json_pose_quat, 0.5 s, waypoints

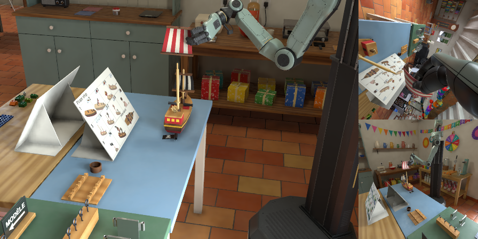R 536 -368 430, 81 -41 -41, 41 91 -11, 0, tips 21 46 149, 27 63 146, 8 61 143, -13 48 80. Base. Camera 1214 1350 963, -31 -84 -45, -94 34 1
{"arm": {"position": [0.536, -0.368, 0.430], "rotation": [0.518, 0.148, 0.828, -0.158], "gripper": 0.000, "thumb": [0.021, 0.046, 0.149], "index": [0.027, 0.063, 0.146], "middle": [0.008, 0.061, 0.143], "ring": [-0.013, 0.048, 0.080]}, "base": [0.000, 0.000, 0.000]}

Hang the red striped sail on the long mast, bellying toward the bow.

{"arm": {"position": [0.533, -0.368, 0.417], "thumb": [0.022, 0.073, 0.138], "index": [0.026, 0.052, 0.141], "middle": [0.007, 0.053, 0.138], "ring": [-0.013, 0.048, 0.079]}}
